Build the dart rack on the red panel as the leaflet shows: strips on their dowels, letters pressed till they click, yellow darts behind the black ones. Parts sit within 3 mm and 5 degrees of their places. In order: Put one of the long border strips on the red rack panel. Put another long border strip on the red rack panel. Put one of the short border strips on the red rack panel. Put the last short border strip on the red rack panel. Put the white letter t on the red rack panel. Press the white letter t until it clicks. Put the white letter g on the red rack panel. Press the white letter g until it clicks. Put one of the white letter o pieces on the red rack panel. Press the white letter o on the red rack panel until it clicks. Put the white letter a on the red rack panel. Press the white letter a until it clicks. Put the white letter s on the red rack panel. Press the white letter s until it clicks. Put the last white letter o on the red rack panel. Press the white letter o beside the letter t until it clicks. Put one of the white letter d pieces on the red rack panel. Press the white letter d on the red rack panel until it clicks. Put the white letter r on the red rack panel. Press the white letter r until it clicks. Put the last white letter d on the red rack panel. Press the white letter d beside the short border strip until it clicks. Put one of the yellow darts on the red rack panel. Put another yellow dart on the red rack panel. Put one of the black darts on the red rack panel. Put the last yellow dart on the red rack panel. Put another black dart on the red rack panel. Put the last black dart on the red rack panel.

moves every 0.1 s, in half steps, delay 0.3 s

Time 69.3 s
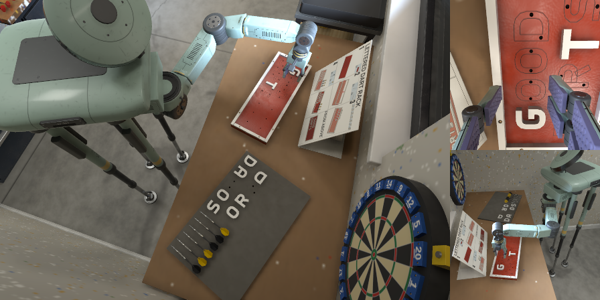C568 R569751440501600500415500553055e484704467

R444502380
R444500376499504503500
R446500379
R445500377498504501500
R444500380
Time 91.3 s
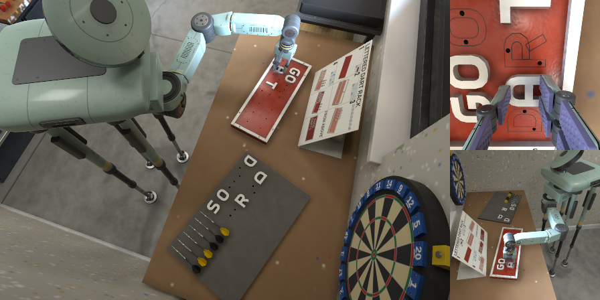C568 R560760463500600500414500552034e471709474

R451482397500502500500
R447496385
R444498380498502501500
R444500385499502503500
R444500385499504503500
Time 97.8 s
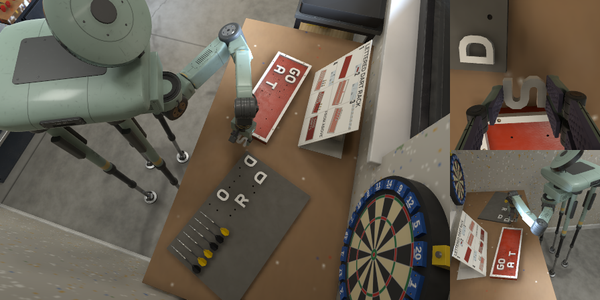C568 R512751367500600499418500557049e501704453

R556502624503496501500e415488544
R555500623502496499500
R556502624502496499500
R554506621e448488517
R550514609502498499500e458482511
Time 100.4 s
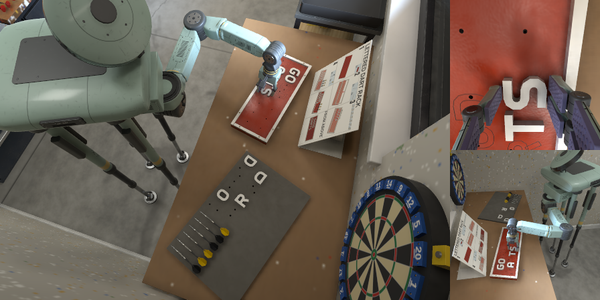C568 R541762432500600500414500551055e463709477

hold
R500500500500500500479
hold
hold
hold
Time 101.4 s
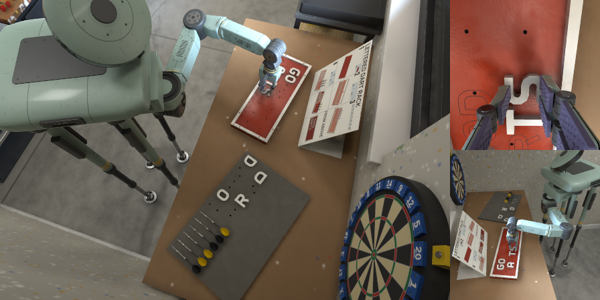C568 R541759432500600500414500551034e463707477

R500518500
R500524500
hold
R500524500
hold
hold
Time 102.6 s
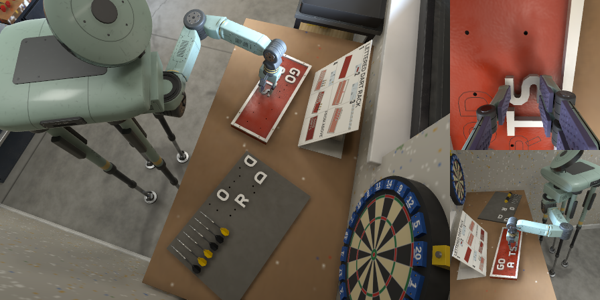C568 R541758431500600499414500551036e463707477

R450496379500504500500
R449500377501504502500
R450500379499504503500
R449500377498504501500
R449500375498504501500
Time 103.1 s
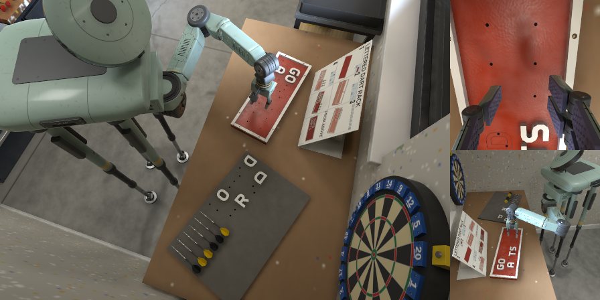C568 R530751405501600501415500553055e469700473

R449500375498506501500
R449500373
R449500373498504501500e597494414
R448500374498504501500e597502402
R449502375497506499500e587496392
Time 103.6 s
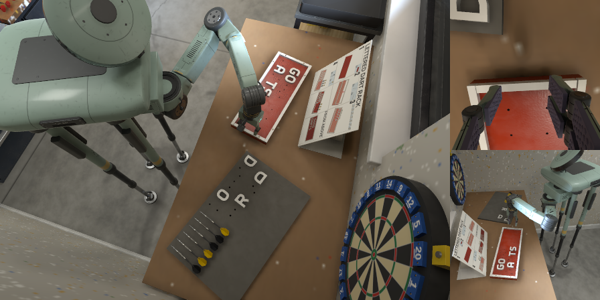C568 R517751373500600501418500557055e488692461

R449500373497506499500e587508375
R449500373498504501500e576508368
R449502373498504501500e559496361
R450504379e548510362
R454512391498502501500e538522373
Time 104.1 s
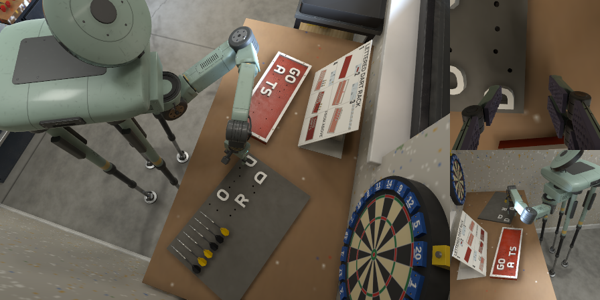C568 R503751340501600501420500560055e512690433

R464522408498502501500e523518395
R475528432497502499500
R481528453
R491520475
hold
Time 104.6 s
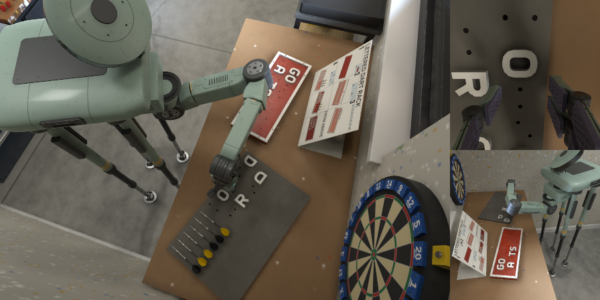C568 R492754312500600501422499562055e523692398

hold
hold
R500514500
R500528500
R500530500
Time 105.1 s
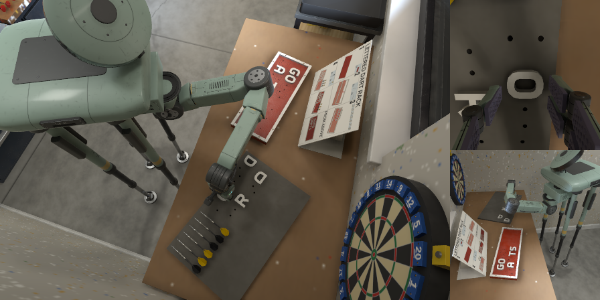C568 R490757308500600500422500562055e524694391

R500522500
R500514500
R500508500
R500504500
hold
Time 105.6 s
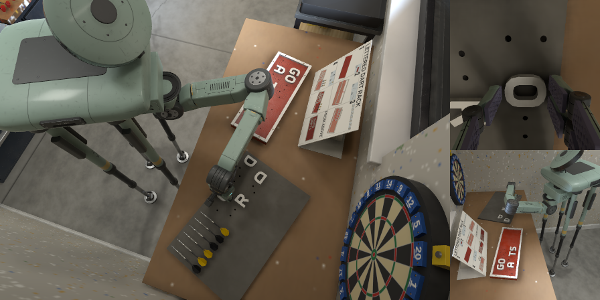C568 R490763307500600500422500562055e525696391

hold
R500500500500500500480
hold
hold
hold
hold
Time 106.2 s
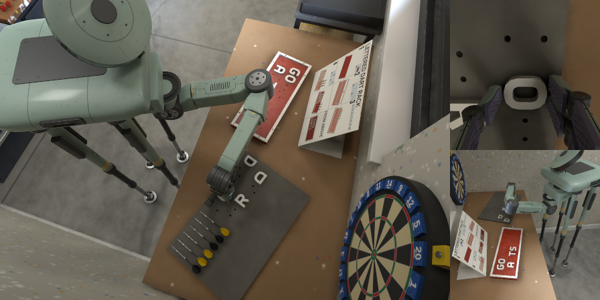C568 R490764307500600500422500562055e525696391

hold
hold
hold
R500480500
R501456502
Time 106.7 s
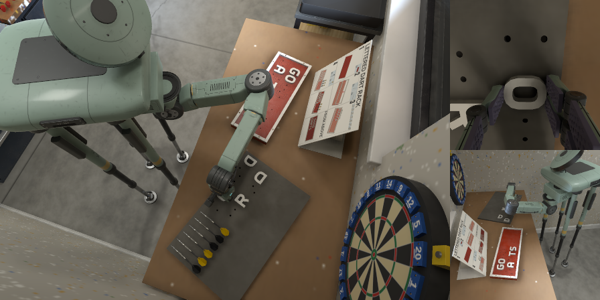C568 R490764307500600500422500562049e525696391

R507434512
R516426530
R535436561500498500500
R553458590501496502500
R564480611
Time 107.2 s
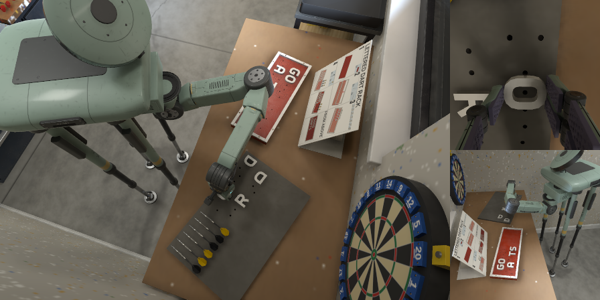C568 R490756308500600500422500563049e524693392

R564494613501498502500
R566500614502496499500
R566502614
R564502613502496499500
R564502613e438518600
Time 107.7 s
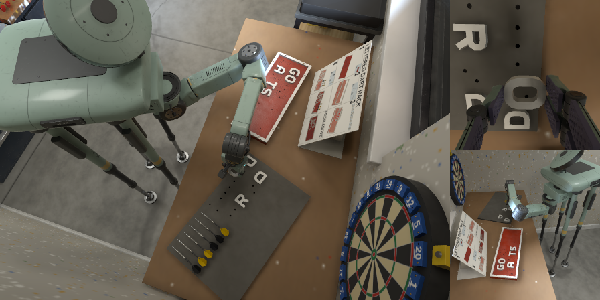C568 R503746331500600499421500561049e519694420

R565502612503496501500e429498591
R565500612503496501500e429500579
R566500614502496499500e431504569
R566502614502496499500e429494561
R566502614502496499500e435492549
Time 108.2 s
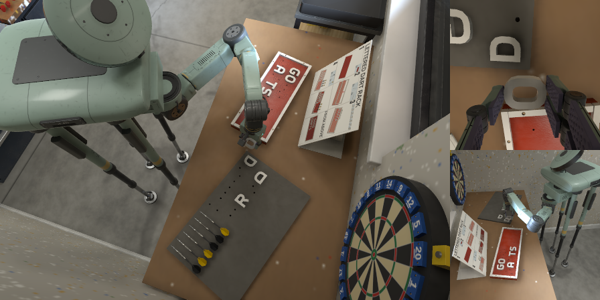C568 R520746361500600499419500558049e504699449

R565500612502496499500
R566500614502496499500
R565502612502496499500e458488523
R565502612502496499500e463478516
R566500614502496499500
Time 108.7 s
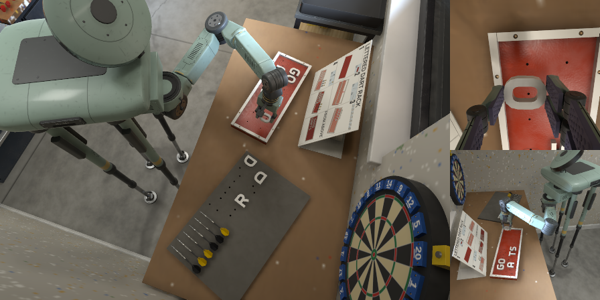C568 R538746391500600499417500555049e487700464

R564506611
R563516607502498499500
R555530593501496497500
R543544575
R529548550
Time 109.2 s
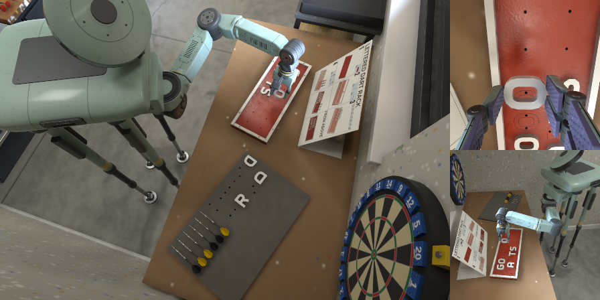C568 R555746420499600499415500553049e480700468

R519542531
R512526514
hold
hold
hold
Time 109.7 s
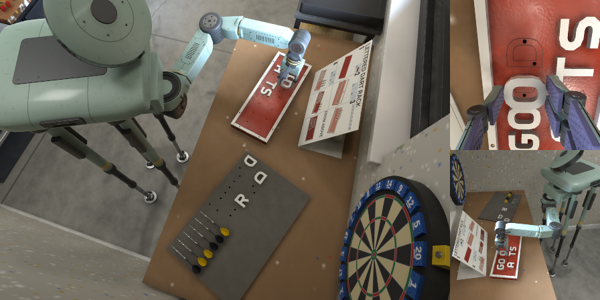C568 R565756438500600499414500551049e480706469

R500508500
R500514500
R500518500
R500516500
R500514500
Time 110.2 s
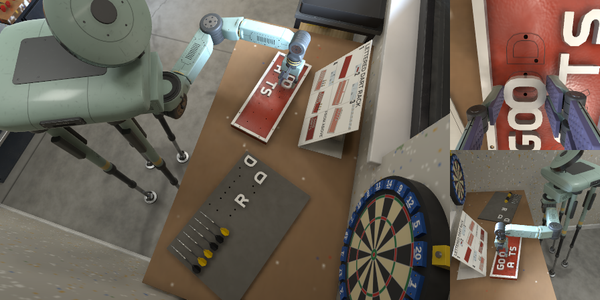C568 R565758439500600500414501551049e480707469

R499510498500500500510
R500506500500500500506
R500504500
hold
R500498500
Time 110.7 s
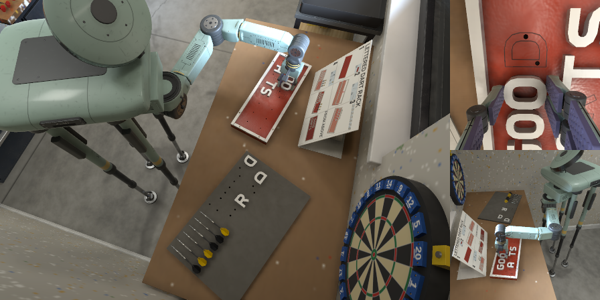C568 R565761439500600500414500551050e480709470

R500490500
R500482500
R500484500
hold
hold
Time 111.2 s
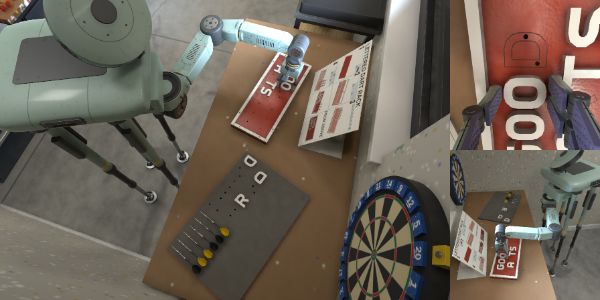C568 R565762439500600500414500551055e480708470

R500500500501500502479
hold
hold
hold
hold
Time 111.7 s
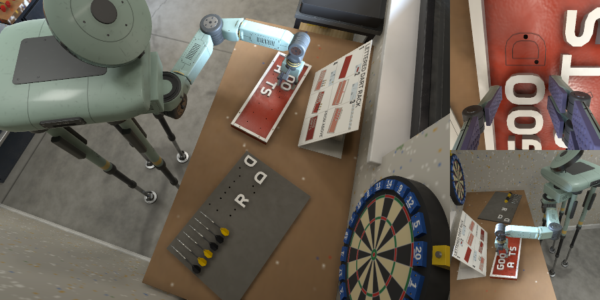C568 R565759439500600500414500551055e481707469

hold
hold
R500506500
R500514500
R500520500
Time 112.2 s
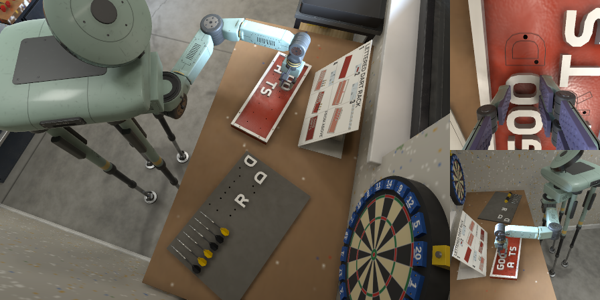C568 R565759439500600500414500551034e481707469

R500522500
R500524500500500500500
R500524500
hold
hold
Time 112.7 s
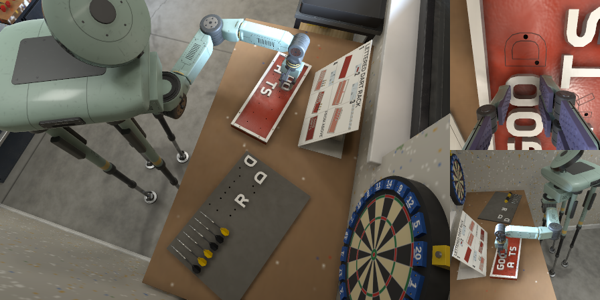C568 R565760439500600500414500551034e481708469

R500502500
R500482496498500501521
R492458473500494500500
R482444446500488500500
R471460413500476500500
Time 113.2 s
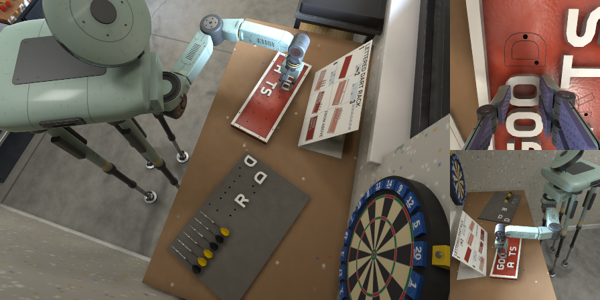C568 R565760439500600500414500551034e481708469

R465480389500466500500
R459494374500458500500
R460498376500454500500
R460500376498450501500
R459500374498446501500
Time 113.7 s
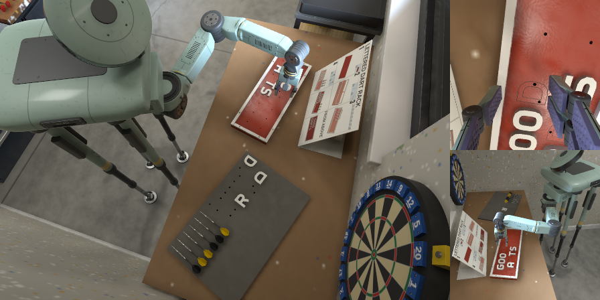C568 R560751421500600500407500537055e482701467

R458502372498444501500
R459502374498444501500
R460500376498444501500e554480444
R461498378498444501500e561500440
R460500376497446499500e560498431
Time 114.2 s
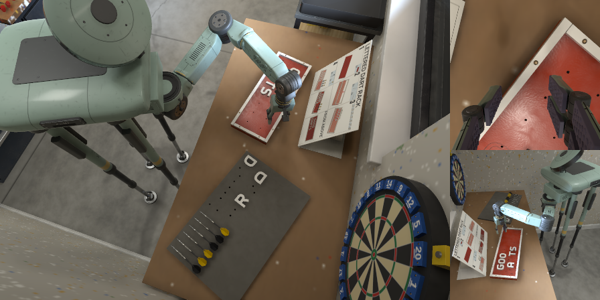C568 R548751385500600501401500486055e492694458

R459502374499448498500e565508422
R461502378500452500500e563506414
R462504380498456501500
R467512393498464501500
R472520411497472499500e541526425
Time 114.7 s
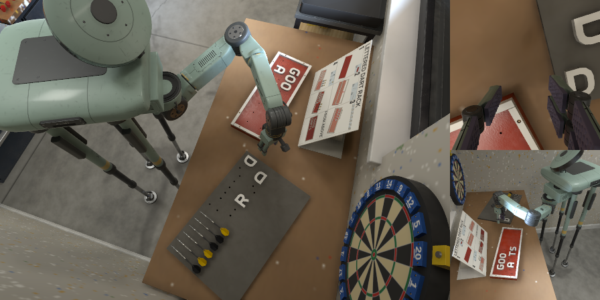C568 R537751352500600501419501441055e507691440

R478528434497484499500e535540447
R485530456498492501500e521526464
R493518479e508508482
hold
R501500502499500498500
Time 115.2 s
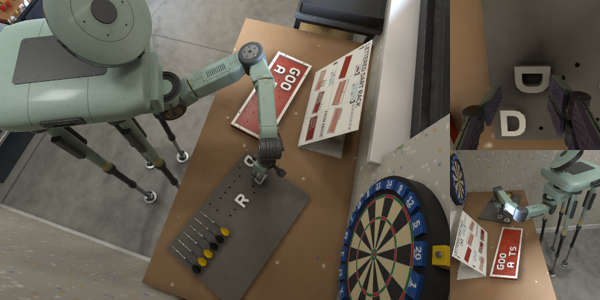C568 R529756328500600500437500422055e519694419

R501500502
hold
R502502499
R502514499
R500528500
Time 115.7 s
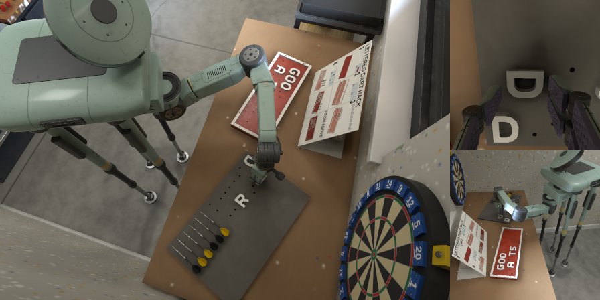C568 R528757326500600500438500422055e520695417

R500530500
R500522500
R500512500
R500508500
hold
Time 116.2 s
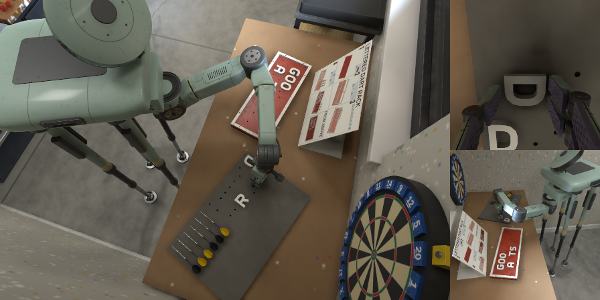C568 R529762326500600500438500422055e521697416

hold
R500500500500500500480
hold
hold
hold
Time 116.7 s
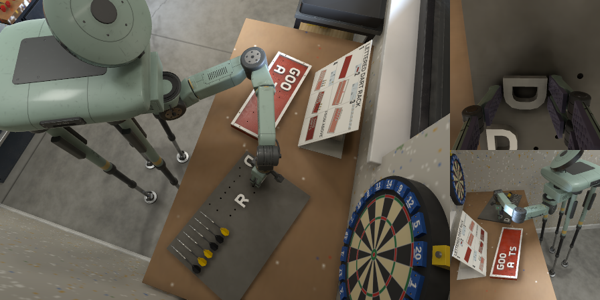C568 R529764326500600500438500422055e521698416

hold
hold
hold
hold
hold
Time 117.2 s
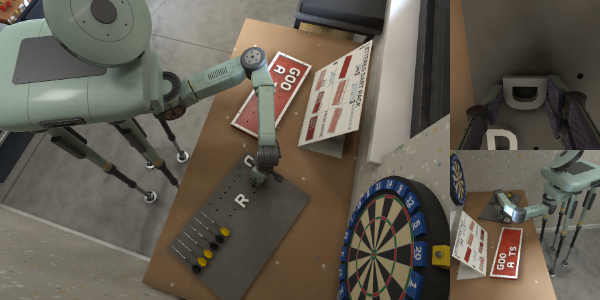C568 R529764326500600500438500422049e521698416

hold
R500480500
R501456502
R505434513500498500500
R508426532501492502500
R518438567501476502500
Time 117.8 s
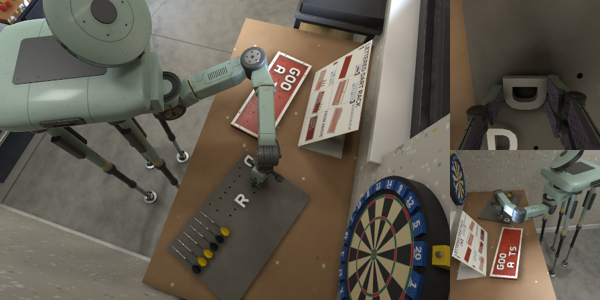C568 R529763326500600500438500422049e521697416

R530456602500460500500
R534482618500450500500
R538494625501442502500e444498594
R535500620501440502500e443502583
R535502615503438501500
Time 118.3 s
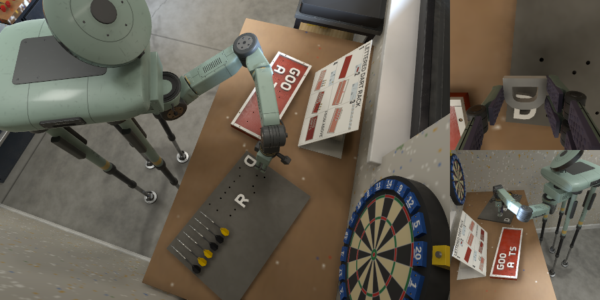C568 R533747339500600499451500413049e514690428

R532502614502436499500
R533500612502436499500
R533500612500438500500
R533500612501438502500
R533500616503436501500e450500538
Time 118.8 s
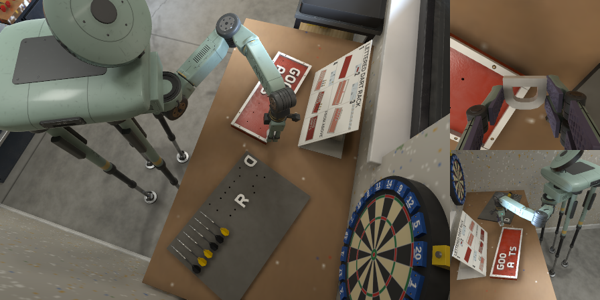C568 R542746371500600500506500400049e498689450

R534500618502436499500e460526540
R535506620502440499500e465536537
R534516618502446499500
R529530600502456499500
R523540581502466499500
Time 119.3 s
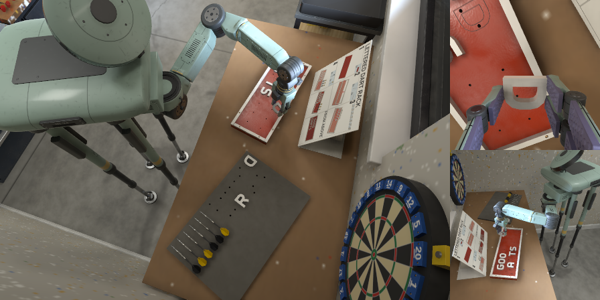C568 R551746402500600499560500420049e484690462

R518544554502480499500
R512540535500490500500
R506524515
hold
hold
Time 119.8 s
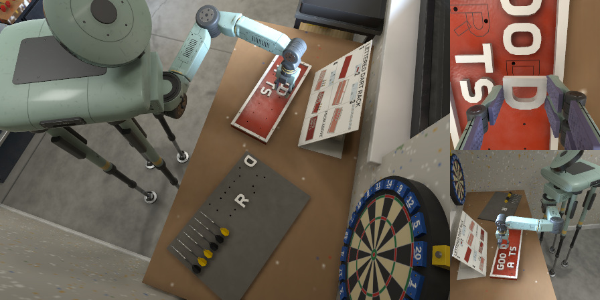C568 R558754426500600500585500447049e478696468

R499500498
hold
R500508500
R500514500
R502518499
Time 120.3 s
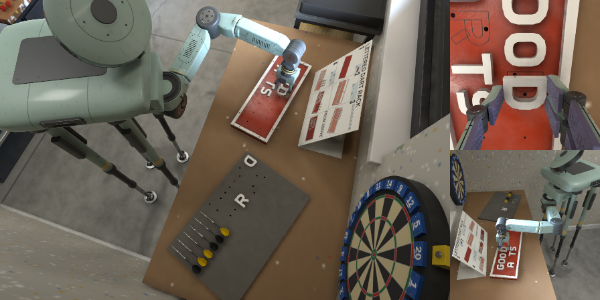C568 R559757428500600500586500448049e478698469

R502518499
R500516500
R500510500500500500510
R500506500500500500506
hold
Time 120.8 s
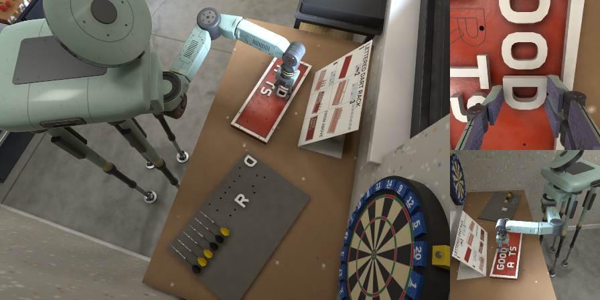C568 R559761428500600500586500448049e478699469

hold
R500498500
R500490500
R500482500
R500486500
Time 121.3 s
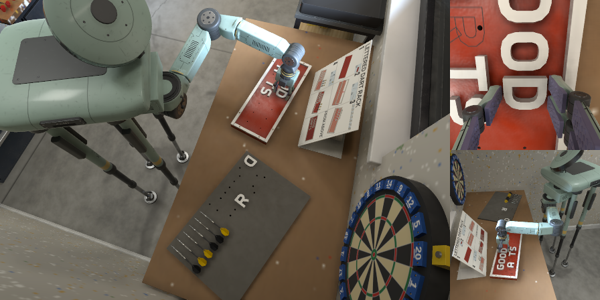C568 R559762428500600500585500448055e478700469

hold
R500500500
R500500500500500500479
hold
hold
hold
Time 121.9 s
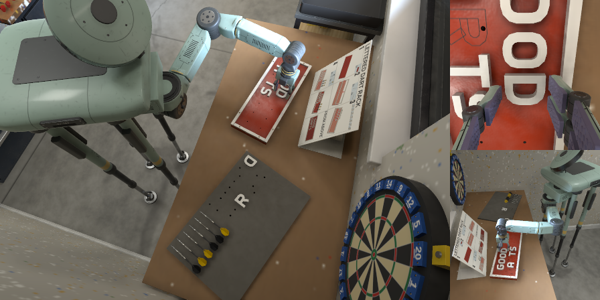C568 R559759428500600500585500448055e478699469

hold
hold
R500502500
R500508500
R500516500
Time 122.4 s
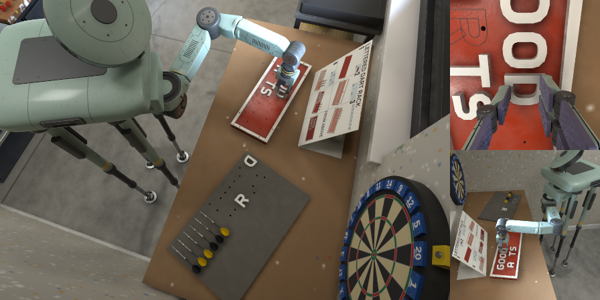C568 R559759428500600500585500448034e478699469

R500522500
R500524500
R500524500
hold
hold
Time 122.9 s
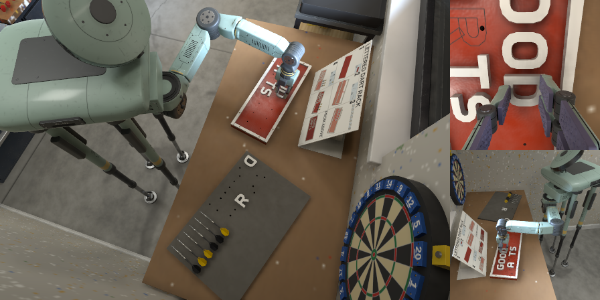C568 R559760428500600500585500448034e478699469

R500504500
R500482496500500500521
R490458473500500500500
R477442444
R465458410500502500500
R458484389
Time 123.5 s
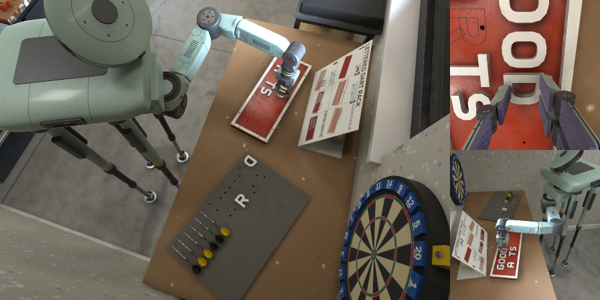C568 R559758427500600500586500448036e478698469

R451496376501504502500e531484477
R450498375e539486472
R451500376498504501500e545490466
R450500375498504501500e558512464
R449500373498504501500e567516455
